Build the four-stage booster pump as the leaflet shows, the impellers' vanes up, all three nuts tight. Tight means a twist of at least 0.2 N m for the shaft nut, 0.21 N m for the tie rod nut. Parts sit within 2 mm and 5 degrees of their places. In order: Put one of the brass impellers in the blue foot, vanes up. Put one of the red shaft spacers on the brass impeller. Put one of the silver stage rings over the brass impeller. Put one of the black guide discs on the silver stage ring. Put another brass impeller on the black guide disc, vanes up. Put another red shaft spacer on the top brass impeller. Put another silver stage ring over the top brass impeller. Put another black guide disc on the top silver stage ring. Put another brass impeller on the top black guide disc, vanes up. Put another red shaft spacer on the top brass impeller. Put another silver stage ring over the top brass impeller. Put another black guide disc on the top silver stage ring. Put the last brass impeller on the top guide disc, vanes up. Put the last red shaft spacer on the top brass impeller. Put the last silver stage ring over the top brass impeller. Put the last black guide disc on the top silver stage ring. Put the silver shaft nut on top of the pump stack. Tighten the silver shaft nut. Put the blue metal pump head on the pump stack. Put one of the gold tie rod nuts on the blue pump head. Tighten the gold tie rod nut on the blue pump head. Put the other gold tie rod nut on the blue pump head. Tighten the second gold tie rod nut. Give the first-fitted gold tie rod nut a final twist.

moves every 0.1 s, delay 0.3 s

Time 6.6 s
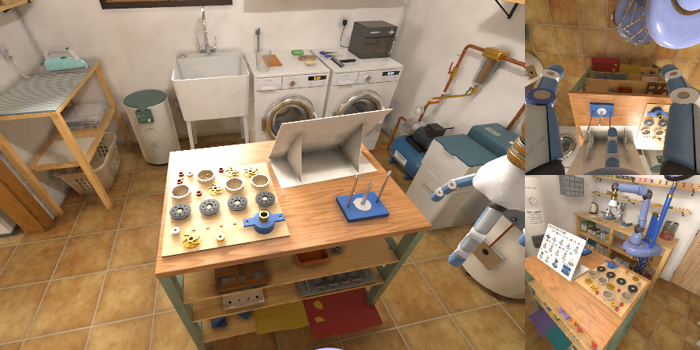C542 R591593317500600500404500528142t500418647i571541647m429541647e545533250 E516542

hold
R500497500
R500490500e500491500
R500482500e500482500
R500475500e500477500
R500474500e500478500
R500476500e500479500
R500480500e500479500
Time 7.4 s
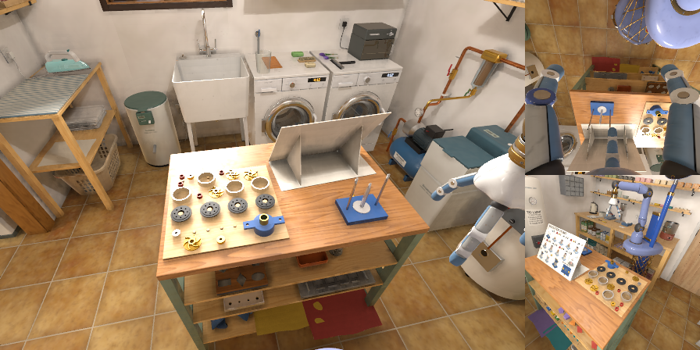C542 R591592317500600500404500528142t500418647i571541647m429541647e545533250 E516542

R500486500e500479500
hold
hold
hold
hold
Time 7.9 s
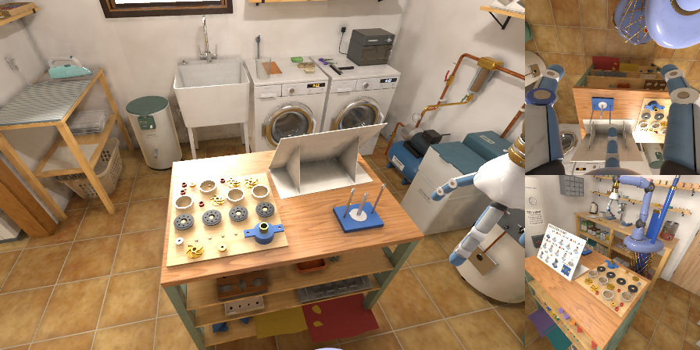C542 R591593317500600500404500528142t500418647i571541647m429541647e545533250 E516542

R500499500
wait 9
B501501501
B505506507
B512516517
B519526528
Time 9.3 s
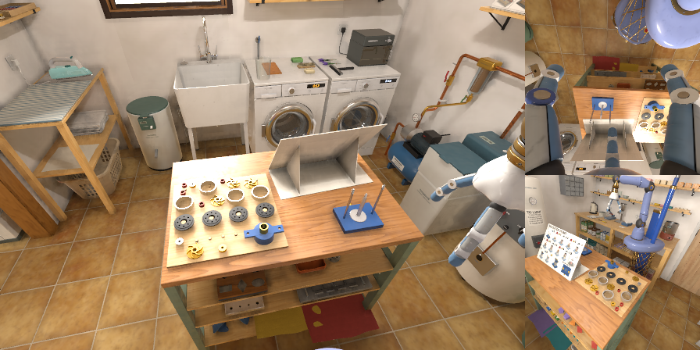C542 R591593317500600500404500528142t500418647i571541647m429541647e545533250 E516542

B526535538
B531542547
B535548553
B538552557
B539554558
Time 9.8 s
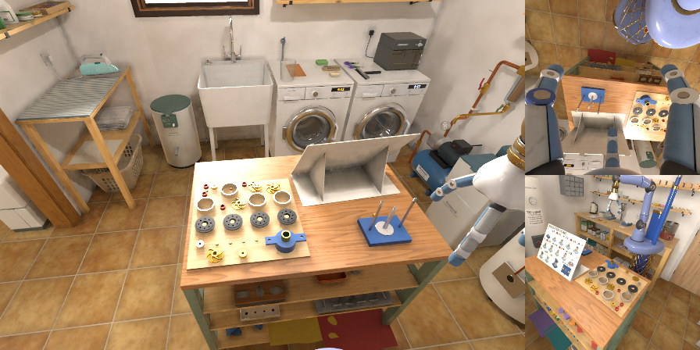C542 R591593317500600500404500528142t500418647i571541647m429541647e545533250 E516542

B538554558
B536551555
B534546549
B529539542
B523530533
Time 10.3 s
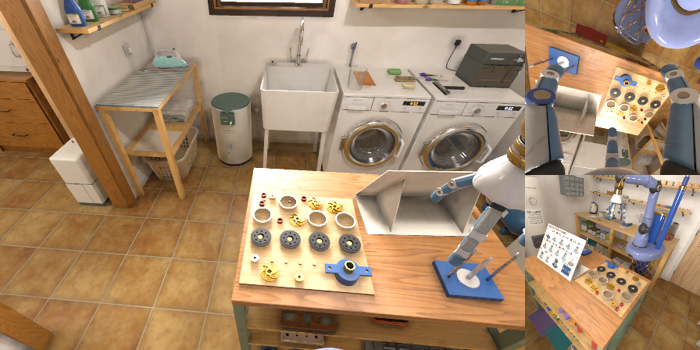C542 R591593317500600500404501528142t500418647i571541647m429541647e546533250 E516542

B516521523
B508511512
hold
hold
hold
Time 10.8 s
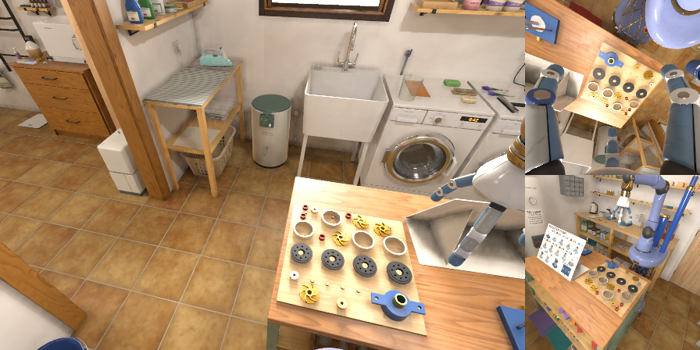C542 R591593317501600499404501528142t500418647i571541647m429541647e546533249 E516542

hold
hold
hold
hold
hold
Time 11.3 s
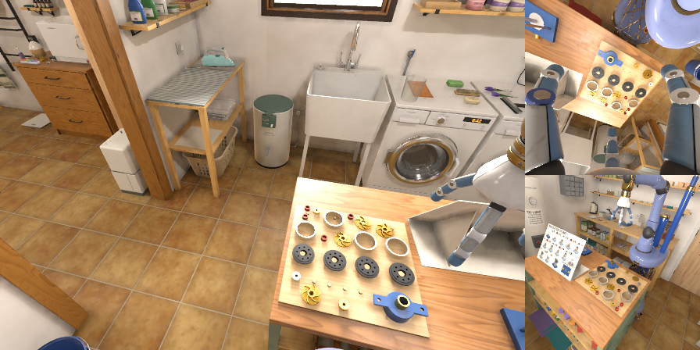C542 R591593317500600500404500528142t500418647i571541647m429541647e545533250 E516542

E496501
E477504
E446508
E412514
E386518
E374520
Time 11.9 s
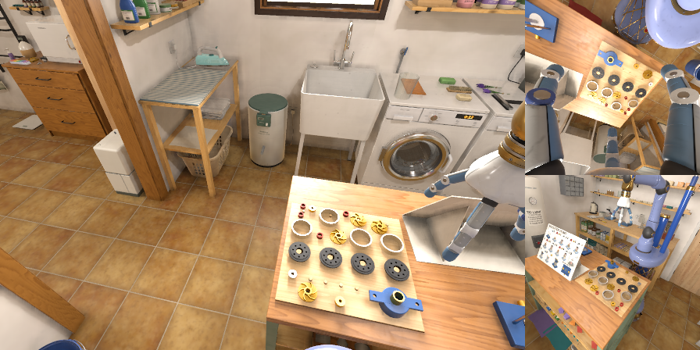C542 R584592324500600500402500521142t500418647i571541647m429541647e544533254 E511542

E381519
E404515
E440509
hold
hold
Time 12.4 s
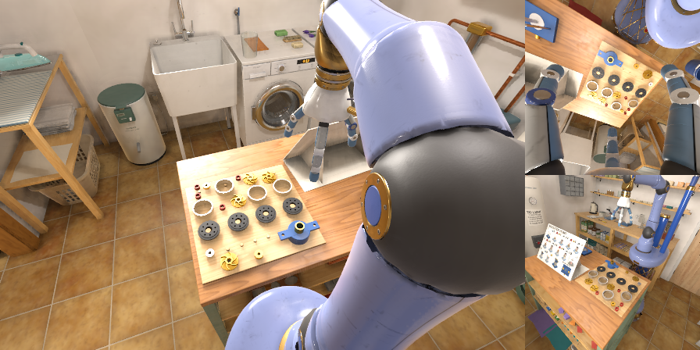C547 R522591356500600500406500467142t500418647i571541647m429541647e524531274 E480547

hold
hold
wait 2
R498501505500509500500t500503500i498499500m502499500
R496501510500518500500t500508500i493496500m507496500
R493502515500527500500t500512500i490494500m510494500
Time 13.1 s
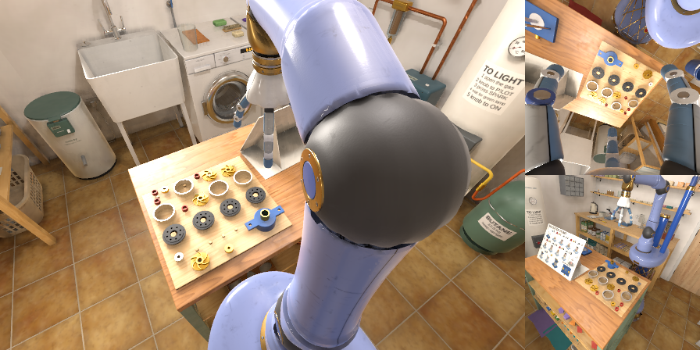C549 R503590358500600500412500453142t500418647i571541647m429541647e517531278 E471549

R492503518500533500500t500510500i491495500m509495500
R491503519500535500500t500508500i491495500m509495500
R491503519500535500500t500506500i491495500m509495500
R491503519500535500500t500505500i491495500m509495500
R492503519501536500500t500506500i491495500m509495500
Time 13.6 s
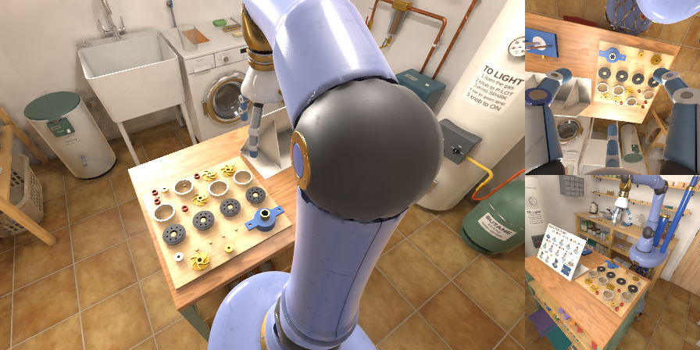C549 R500591365501600500400501494122t500431647i560534647m440534647e515532286 E471549

R492503520501536500500t500507500i491495500m509495500
R492503519501536500500t500508500i491494500m509494500
R491503519500535500500t500508500i490494500m510494500
R491503519500535501500t500508500i490494500m510494500
R492503520501536501500t500508500i491495500m509495500
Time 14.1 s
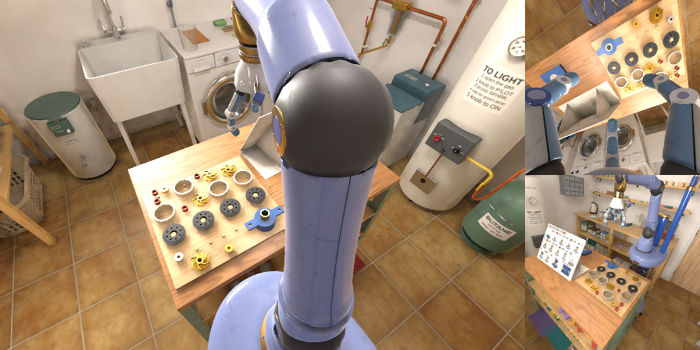C549 R496593375501600500417501555094t500441647i546527647m454527647e512534297 E471549

R492503519501536500500t500508500i495497500m505497500
R492503519500535500500t500510500i497498500m503498500
R491503519500535500500t500503500i495497499m505497499
R491503519500535500500t500511497i484491495m516491495
R491503519501536500500t500504500i500501500m500501500
